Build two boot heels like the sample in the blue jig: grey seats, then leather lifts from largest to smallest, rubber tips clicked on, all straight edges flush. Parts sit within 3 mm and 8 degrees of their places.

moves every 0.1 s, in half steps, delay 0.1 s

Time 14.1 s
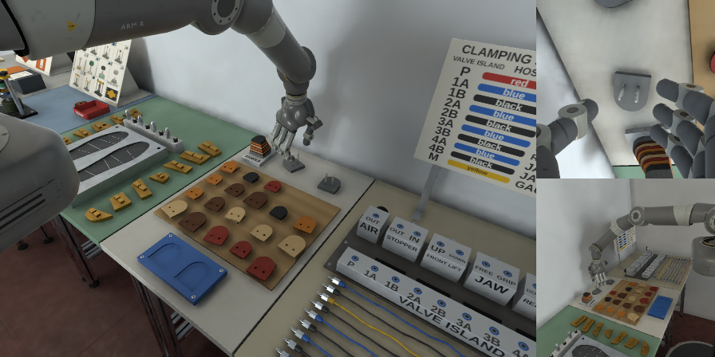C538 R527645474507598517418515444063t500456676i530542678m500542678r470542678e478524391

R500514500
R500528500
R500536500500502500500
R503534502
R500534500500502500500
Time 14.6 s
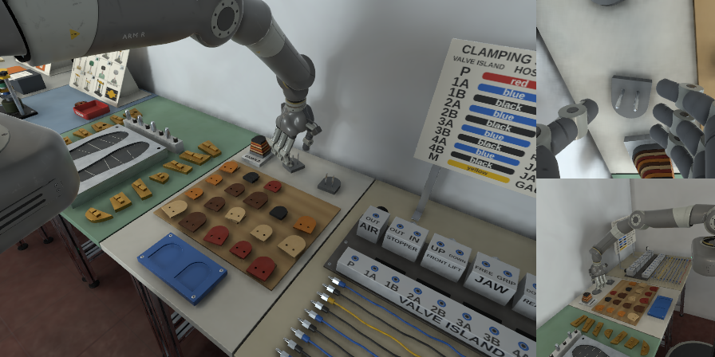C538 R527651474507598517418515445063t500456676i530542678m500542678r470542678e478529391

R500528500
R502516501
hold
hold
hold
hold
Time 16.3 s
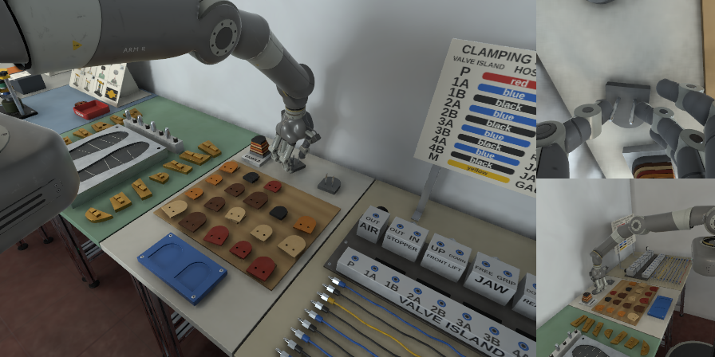C538 R527656475507598517418515445024t500473676i530542678m500520680r470542678e477536392

Rt500510498m500483493
R500498500t500514497m500483493
R500482500t500516496
R498460499
R498434499
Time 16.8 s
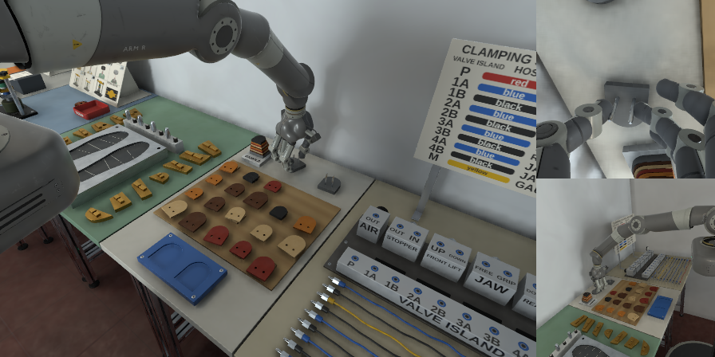C538 R527654475507598517418515445022t500474677i530542678m500519680r470542678e477535392

R494420494500504500500
R481422478501512503500
R461438457499518504500
R444464439498526506500
R432488429497532508500
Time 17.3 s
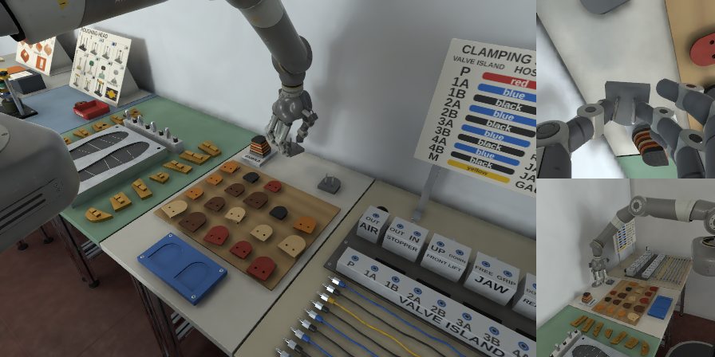C538 R523636470508598517413515452022t500475677i530542678m500520680r470542678e478509389

R428502424497534508500
R428504424498534506500
R428504424497534505500
R428504424496536507500
R428504424497536508500e461454505
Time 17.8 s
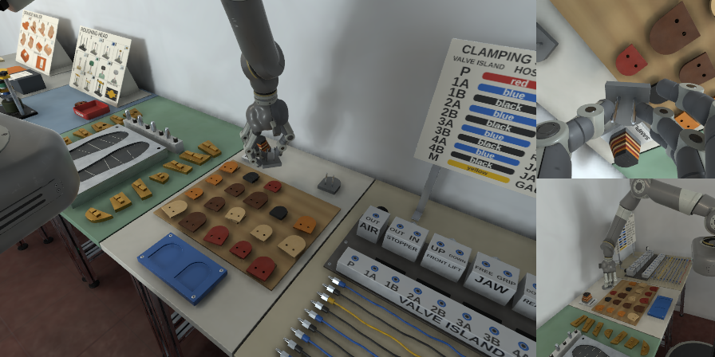C538 R504635449508599514402510483022t500476677i530542678m500521680r470542678e471487387

R429504422498534506500
R430504425497534505500
R430504425497534505500
R428504424498534503500
R429504422498534503500
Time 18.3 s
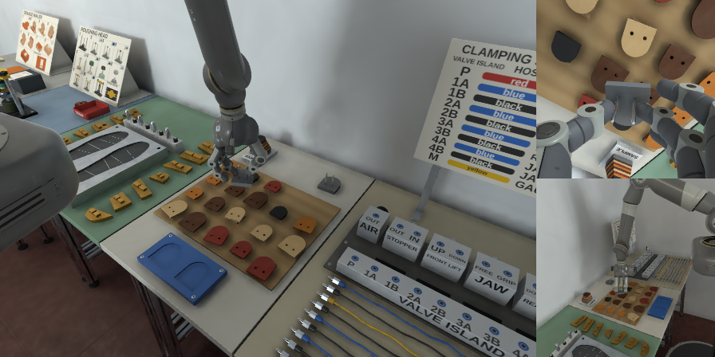C538 R484636427507599511401505516022t500476677i530542678m500521680r470542678e460476388

R428504424497536505500
R430504425497536505500
R430506425498532503500
R433508424498530503500
R434512425498524503500
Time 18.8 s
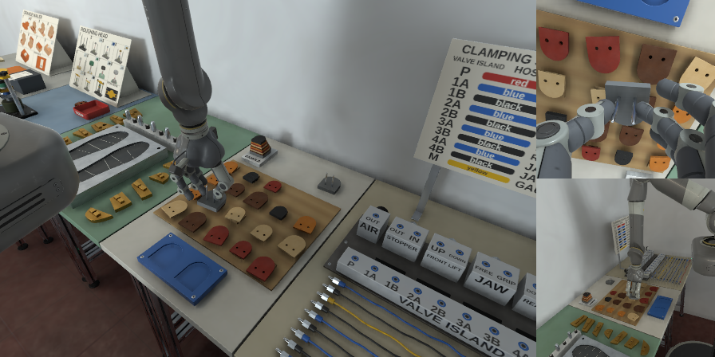C538 R465638406507600507412502548022t500476677i530542678m500521680r470542678e452471389

R439518429499516502500e504514508
R444524432499508502500e514528512
R448528434499504502500e515538517
R451530436e516544520
R453528440e516548520
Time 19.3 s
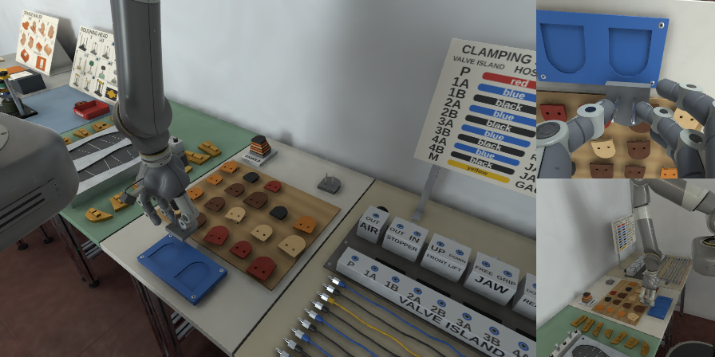C538 R449643386506600505420502560022t500476677i530542678m500521680r470542678e453476392

R463522451e512542518
R473514465e508532513
R485506483e503516507
Re502506501
hold
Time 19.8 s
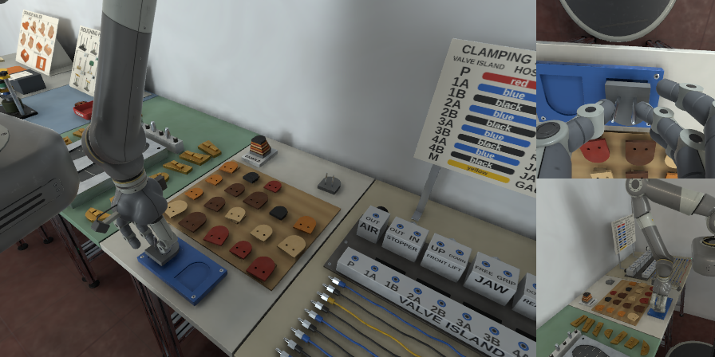C538 R440648375506600505420501560022t500476677i530542678m500521680r470542678e456486396

hold
hold
R501506503493504493500
R499510504488506490500
R497510505491504492500
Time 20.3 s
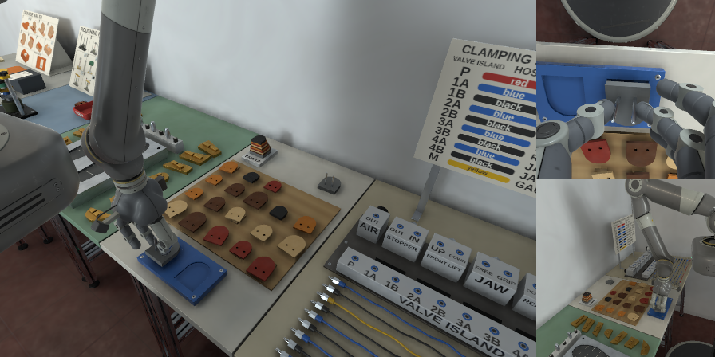C538 R441649375508600503421504561022t500476677i530542678m500521680r470542678e452486398

R499508502
R503508499
R503506502502500497500
R501504503506500494500
R497504498509500494500
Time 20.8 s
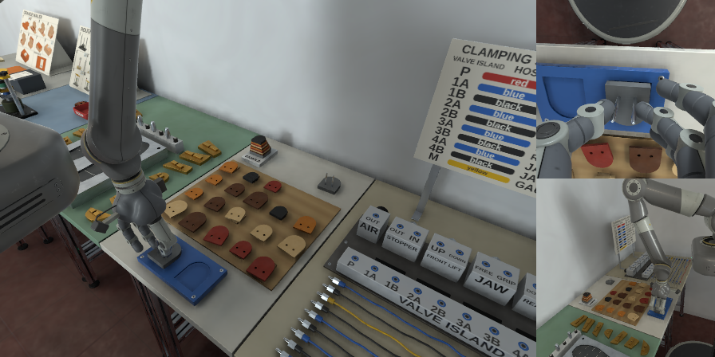C538 R441651376512599500422510562022t500476677i530542678m500521680r470542678e445488402

R497506493510500492500
R497506493509500494500
R497504498505500496500
hold
Rt500499499m500492497
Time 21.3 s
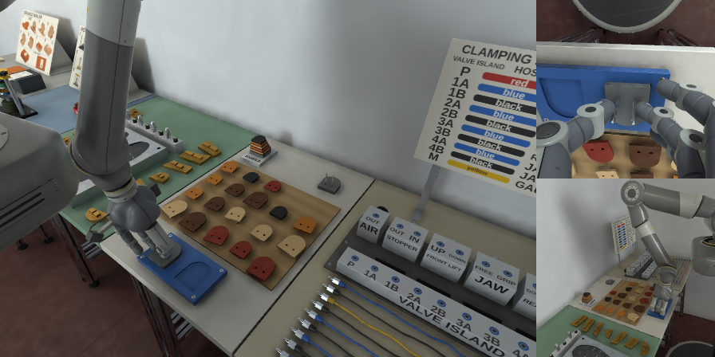C538 R440653375517598507423509563022t500476677i530542678m500521680r470542678e445494404

Rt500499498m500487495
Rm500483493
Rt500502497m500483493
Rt500503498m500488496
Rt500503500m500497500
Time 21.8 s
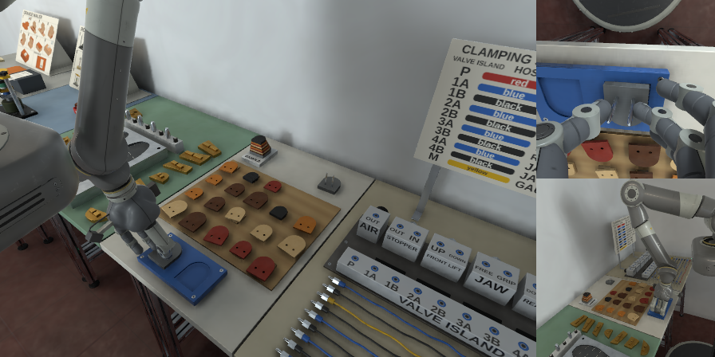C538 R440653375518598507423509563023t500471676i530542678m500517678r470542678e445494405

R503498499t500501501i500501500m500503501r500501500
R508488506498500506500t500499501i500503500m500504501r500503500
R514474514495498511500t500497500i500504500m500504500r500504500
R524458525492496519500t500496500i500505500m500505500r500505500
R535448535492496523500t500485500i500511500m500518499r500511500
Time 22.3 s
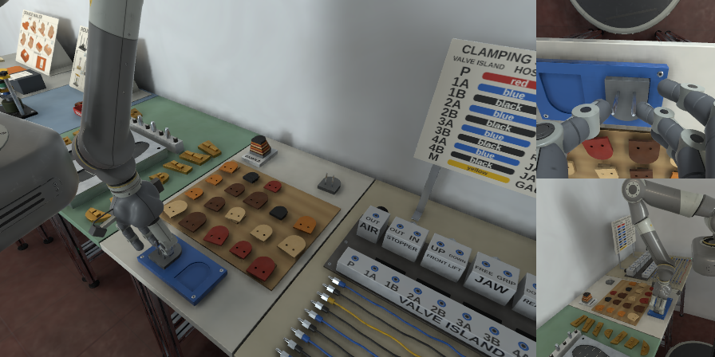C538 R441650377514599505422507563028t500470676i530544678m500521679r470544678e447488401

R558458543495498518500i500508500m500521499r500508500
R578476549498498511500i500503500m500517499r500503500
R587490553501498503500i500497500r500497500
R591496555503498499500i500494500r500494500
R590498552504500501500i500493500r500493500
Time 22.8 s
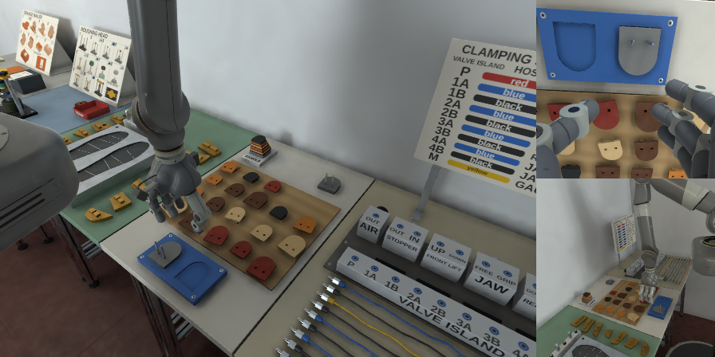C538 R457641389501600502420500560062t500456676i530552678m500542678r470552678e458473387

R590498552506500499500i500493500r500493500
R590500552506498499500
R589498554504498498500
R590498552504500498500i500498500r500498500
R588498551506500499500e529520488
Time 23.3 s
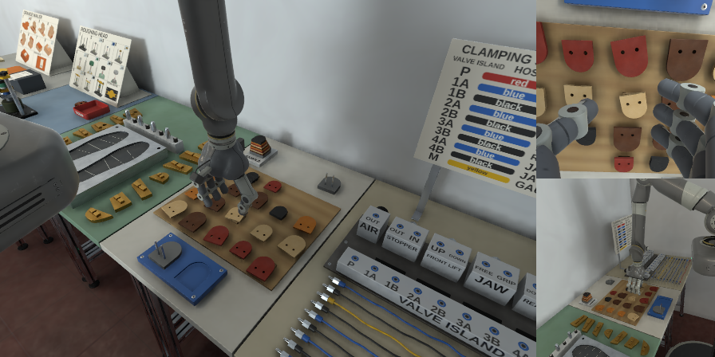C538 R482641404502600506419498559064t500456676i530544678m500543678r470544678e469475381

R588498551506498499500e527524492
R589498554505498496500e529528493
R589498554505500496500e532532492
R587498553506500499500e530536494
R588498551506498499500
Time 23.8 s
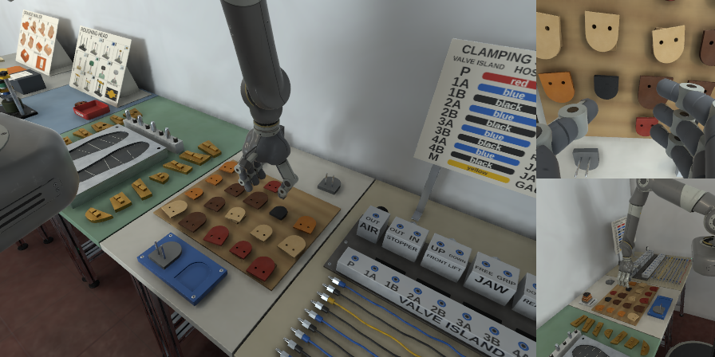C538 R507640419503599510419497558064t500456676i530543678m500543678r470543678e477483379

R588498551506498499500
R590498552505500496500
R588500551505500496500
R586504552504498498500
R582510550504498498500
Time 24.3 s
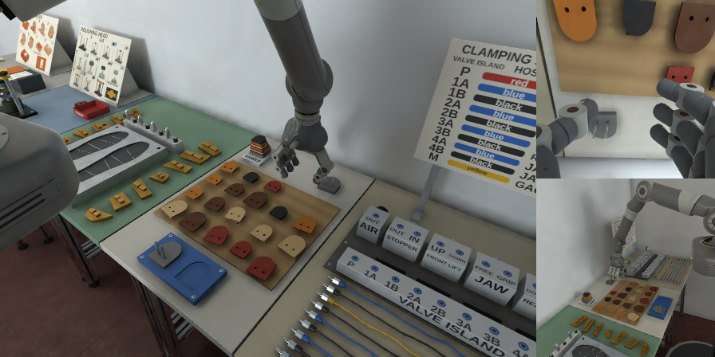C538 R531640433504599513418495557064t500456676i530543678m500543678r470543678e485496378

R571520545504500498500
R563526539504500498500
R548526529
R533520519
R515512510
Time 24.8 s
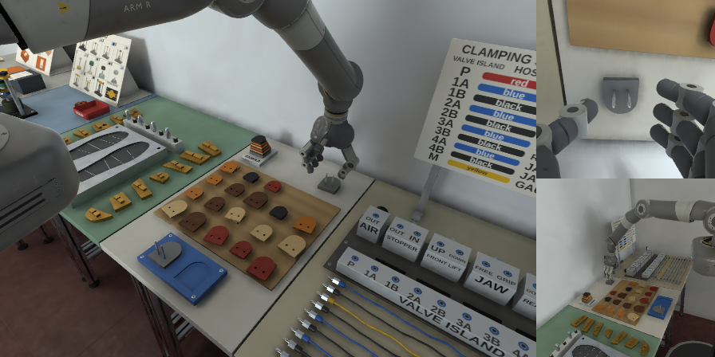C538 R550645445504599515417495556064t500456676i530543678m500543678r470543678e489518380

hold
hold
R502498501
hold
hold
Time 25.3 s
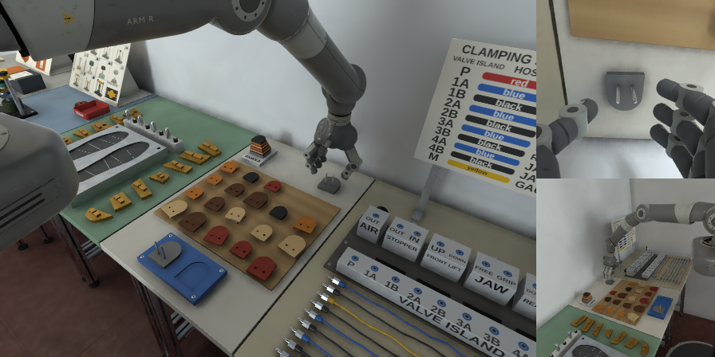C538 R552647446505599516417495556064t500456676i530543678m500543678r470543678e489522380

R498512499
R499524502
R499530502500498500500
R499530502
R500530500
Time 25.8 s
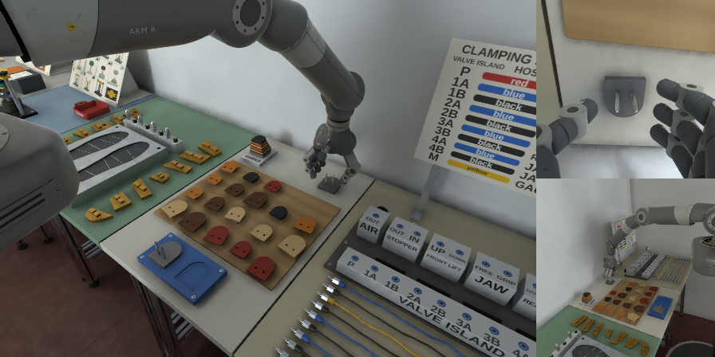C538 R552652447504599516417495556064t500456676i530543678m500543678r470543678e489527380

R498526499
R499514502
hold
hold
hold
hold
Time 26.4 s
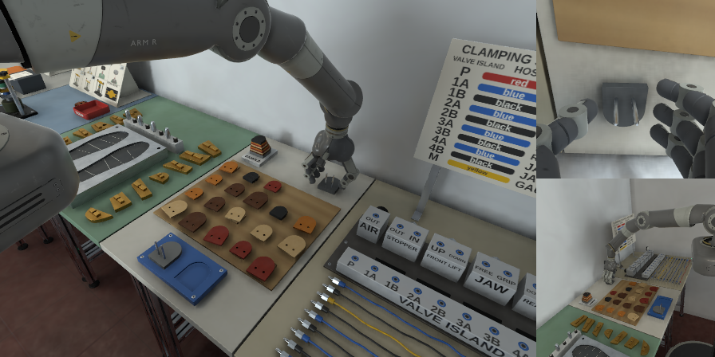C538 R552656447505599516417495555064t500456676i530543678m500543678r470543678e489532380

Rt500520500m500488501
Rm500490502
Rm500490501
Rm500489500
Rm500487499
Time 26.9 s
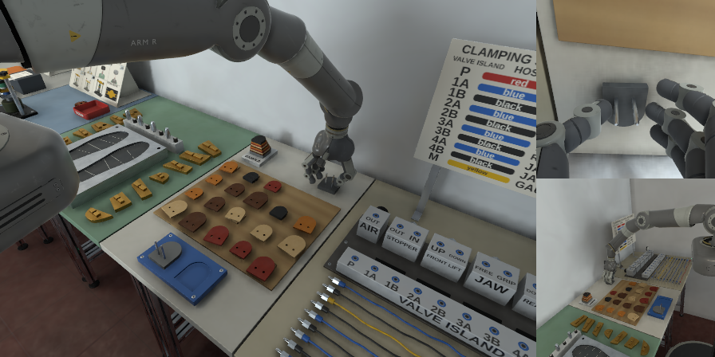C538 R552656447505599516417495555036t500473676i530543678m500533680r470543678e489532380

Rm500488499
Rm500488499
Rm500488498
Rt500501499m500487498
Rt500502498m500486496
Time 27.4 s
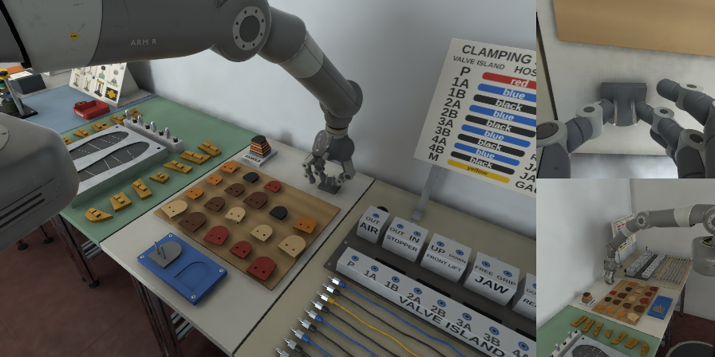C538 R552656447505599516417495555023t500474677i530543678m500520680r470543678e489532380

Rt500505498m500484495
Rt500508497m500483493
R501498498t500511496m500483493
R500480500t500514496
R500458500
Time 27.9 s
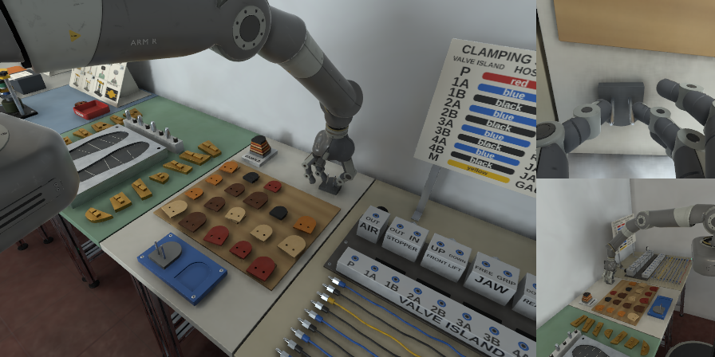C538 R552656447505599516417495555021t500472676i530543678m500517679r470543678e489532380

R498432499
R493418493
R474424478
R453442459501500503500
R434466444499502504500e487400480
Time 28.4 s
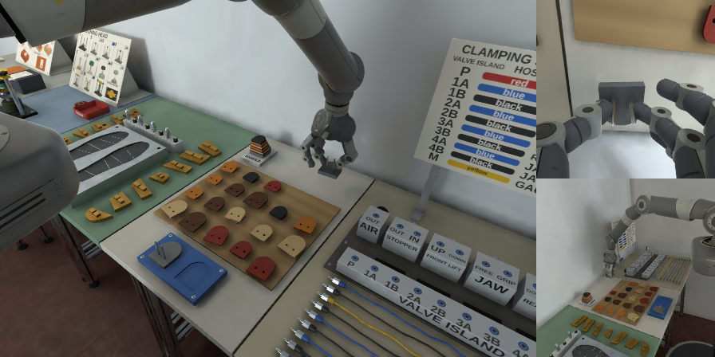C538 R548638443505599517417495555021t500473676i530543678m500517679r470543678e489511379

R423488435
R417504430499502504500
R417504430
R418504429501502503500
R415504429499502504500
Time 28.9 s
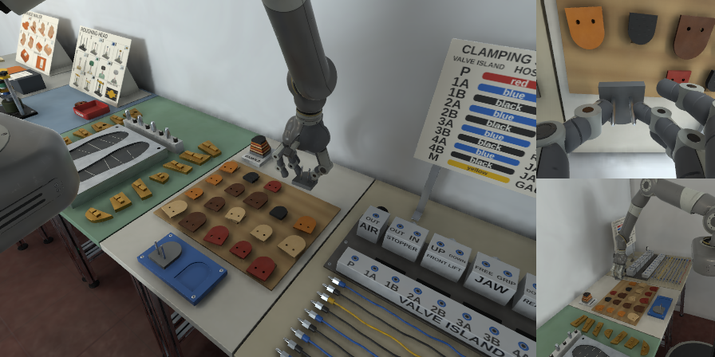C538 R527635425503598517418493557021t500473676i530543678m500518679r470543678e486488372

R415506429
R417504430499502504500
R418504429
R418504429501502503500
R417506430501502503500
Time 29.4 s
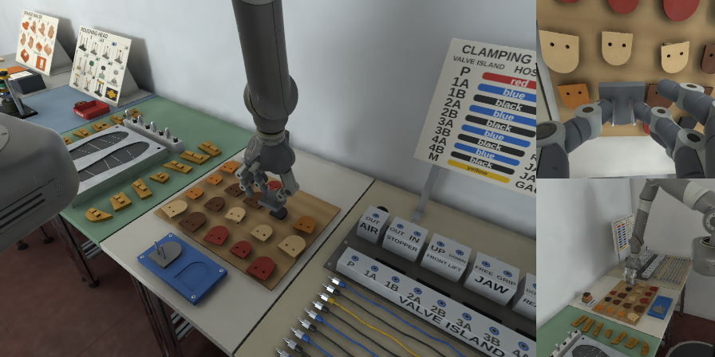C538 R503637405501598517419491558021t500473676i530543678m500518679r470543678e484477364

R418504432498502503500
R417506430498502503500
R419506430501502503500
R425512429501502503500e519506474
R429518429e525518476
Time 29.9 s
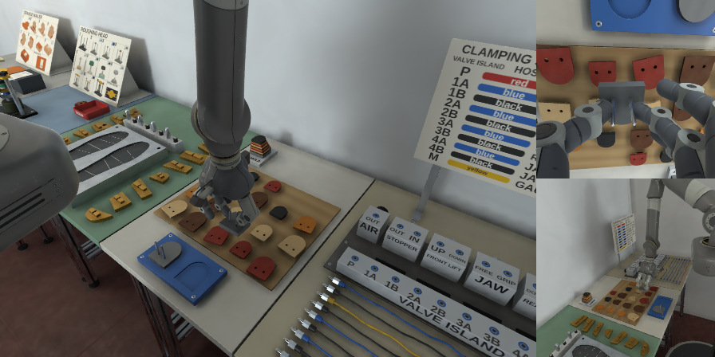C538 R481638386500598518421489560021t500473676i530543678m500518679r470543678e485473359

R437524432e529530481
R443528434501500503500e532538485
R448530434e535546487
R453530437e536552485
R459524449e529546488
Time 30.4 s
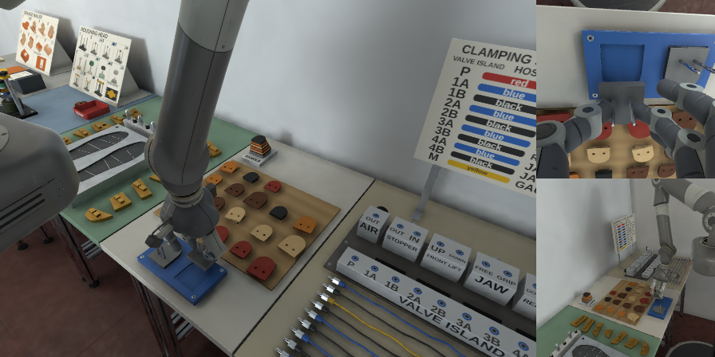C538 R465646367498598518421488560021t500473676i530543678m500518679r470543678e493482354

R469516463e520536487
R483508479e511520495
R494502491e503506499
Re499500502
R502500501498500499500
